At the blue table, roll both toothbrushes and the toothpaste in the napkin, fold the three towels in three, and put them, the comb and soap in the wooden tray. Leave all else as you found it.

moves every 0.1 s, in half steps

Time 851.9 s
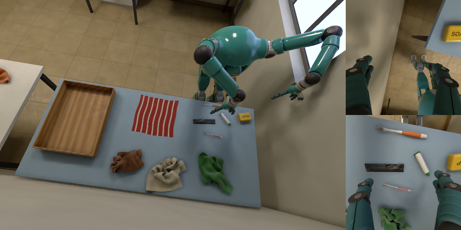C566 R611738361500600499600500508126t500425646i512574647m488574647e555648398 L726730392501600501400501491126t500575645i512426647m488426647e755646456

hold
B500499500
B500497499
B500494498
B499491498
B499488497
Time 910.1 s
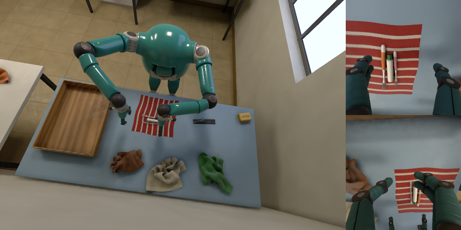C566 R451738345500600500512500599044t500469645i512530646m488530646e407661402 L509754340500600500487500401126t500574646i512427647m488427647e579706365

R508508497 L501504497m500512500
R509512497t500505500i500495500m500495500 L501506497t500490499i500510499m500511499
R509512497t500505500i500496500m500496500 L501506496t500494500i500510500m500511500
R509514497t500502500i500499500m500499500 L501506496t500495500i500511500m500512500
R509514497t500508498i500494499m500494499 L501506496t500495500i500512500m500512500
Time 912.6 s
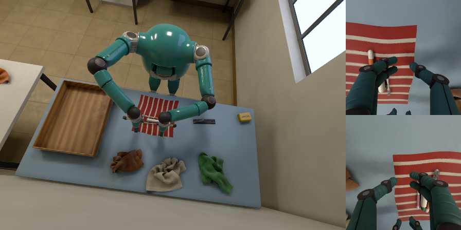C566 R469760338500600501512499599026t500478645i512521647m488521647e422672388 L511764334500600501487501401025t500522646i512479647m488480647e578711365

R511514496502500499500 L501506496502500499500
R509514497 L501506496
R509514497 L501506496
R511512496 L501506497
R509510497 L501504497
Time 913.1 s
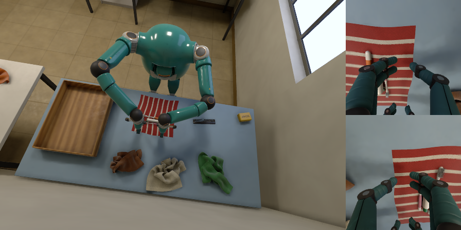C566 R472764337500600502512498599026t500478645i512521647m488521647e425675386 L512766333500600502487502401025t500522646i512479647m488479647e578711365

R508510497 L501504497
R508508497 L501504497
R506506498
R504504499 L499502498
hold
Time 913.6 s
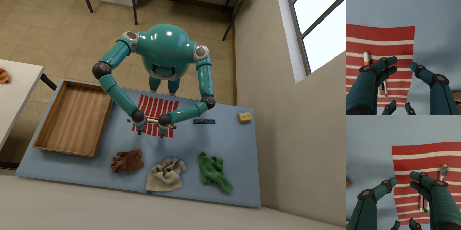C566 R473766337500600502512498599026t500478645i512521647m488521647e426676385 L512767332500600502487502401025t500522646i512479647m488479647e578712365

L500500500
hold
L500500500
R500506500 L500510500
R500514500502500499500 L501520502502500499500
R499518503 L501524502
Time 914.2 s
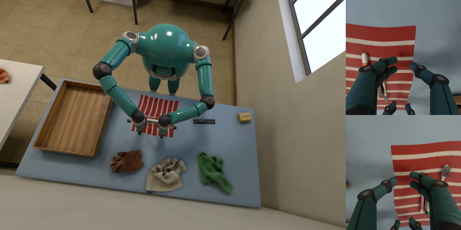C566 R473768337501600503512497599026t500478645i512521647m488521647e427677384 L512770332500600503487503401025t500522646i512479647m488479647e577713365

R501516502503500501500 L500522500502500499500
R501514502 L500518500
R500512500 L500514500
R500510500 L500510500
R500508500 L500506500
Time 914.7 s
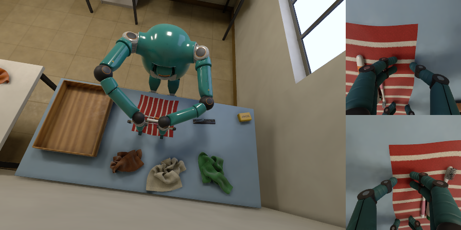C566 R473771337500600503512497599026t500478645i512521647m488521647e427679384 L512774332501600503487504401025t500522646i512479647m488479647e577715366

L500504500
hold
hold
R499502503t500502499i500498499m500498499 L501504502t500497499i500503499m500503499
R499502504t500506498i500494498m500494498 L501504504t500493498i500507498m500506498
R499502504t500501500i500498500m500498500 L500504506t500487496i500511497m500510497
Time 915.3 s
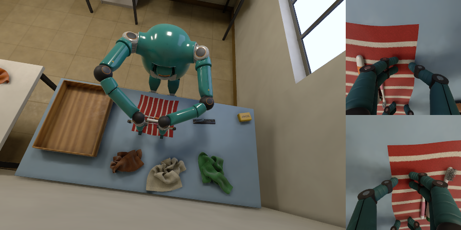C566 R473772338500600503512497599020t500481644i512518646m488518646e427680384 L512774333501600503487503401017t500518644i512483646m488483646e577715366

R501500504t500504499i500496499m500496499 L500502506t500485494i500512496m500512496
R501500504t500508497i500494498m500494498 L502500506t500488496i500510497m500510497
R501500504t500509497i500492498m500492498 Lt500492497i500507498m500507498
R501500504t500510496i500492497m500492497 L501500504i500505499m500505499
R499500504t500496503i500502502m500502502 L499500504t500508506i500495504m500495504
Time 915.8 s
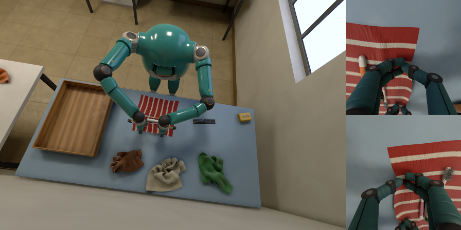C566 R473772339500600503512497599002t500491641i512510643m488510643e427679384 L512774334501600503487503401000t500504640i512494643m488494643e578715366

R500500506t500496504i500501503m500501503 L500500506t500506506i500497504m500497504
R500500506t500497504i500501503m500501503 L500500506i500499503m500498503
R501500504t500501502i500497501m500497501 Lt500499502i500502501m500502501
Rt500504501i500495500m500495500 L501502502t500497501i500504501m500504501
Rt500505500i500495500m500495500 Lt500496500i500504500m500504500
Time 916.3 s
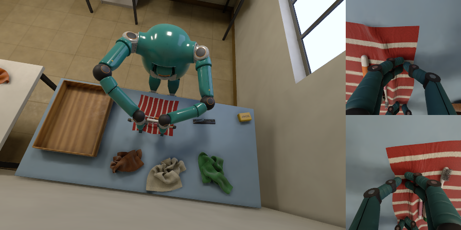C566 R474772340500600503512497599004t500488646i512510647m488510647e426679384 L512774335501600503487503401000t500507645i512494647m488493647e578715366

Rt500505500i500495500m500495500 Lt500496500i500505500m500505500
Rt500505500i500495500m500495500 Lt500495500i500506500m500506500
Rt500505500i500494500m500495500 Lt500495500
Rt500505500i500494500m500494500 Lt500495498i500504498m500504498
Rt500506500 Lt500488494i500509495m500510495
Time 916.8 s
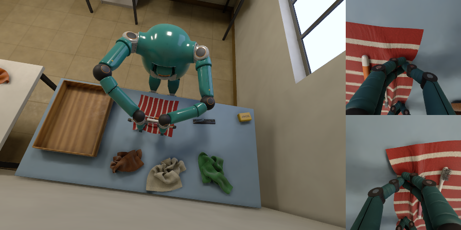C566 R474772340500600503512497599000t500494646i512503648m488504648e426679384 L512773335501600503487503401000t500504646i512498647m488497647e578715366

Rt500507497i500494497m500494497 Lt500483491i500514493m500514493
Rt500514493i500489495m500489495 Lt500483491m500514494
Rt500518490i500485493m500485493
Ri500486493
hold
hold
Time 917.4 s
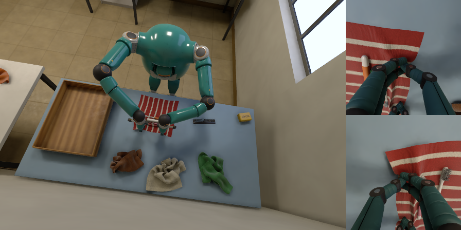C566 R474772340500600503512497599000t500497645i512501647m488500647e426679384 L512774335501600503487503401000t500502645i512499646m488500646e578715366

R499502496 L499504496
R498502494t500510494i500493496m500494496 L500502494t500491494i500507496m500506496
R500502494t500495498i500506499m500508499 L500502494t500505499i500493499m500493499
R500502494t500483500i500517500m500516500 L500502494t500518501i500483500m500483500
R500500494t500481501i500519500m500518500 L498502494t500519501i500481500m500482500
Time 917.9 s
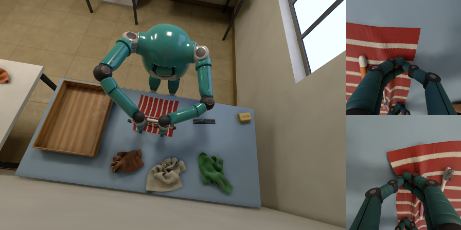C566 R473772339500600503512497599004t500489644i512509646m488509646e427679384 L512774334501600504487504401002t500510644i512491646m488491646e578715366

R500498494i500517501m500516501 L498500494t500517501i500484501m500484501
R498500494t500491501i500509501 L500502494t500512501
R498502494i500503500 L500502494t500509501
R500502494t500496500 L500502494t500507501i500499500
R501502496 L500502494t500505501
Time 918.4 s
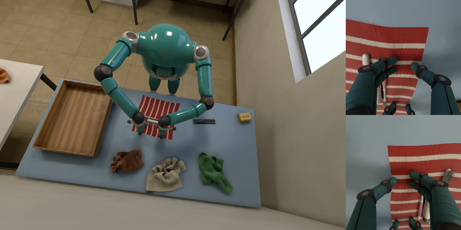C566 R473772337500600503512497599027t500477645i512521646m488521646e427680384 L512774333501600503487503401028t500524645i512479646m488479646e577715366

hold
R499500498 Lt500502501
Rt500499501 Lt500501501
Rt500500501
Rt500502500 Lt500500501
Rt500502500
Lt500499501
R500496500t500493500i500508500m500508500 L500496500t500508500i500492500m500492500
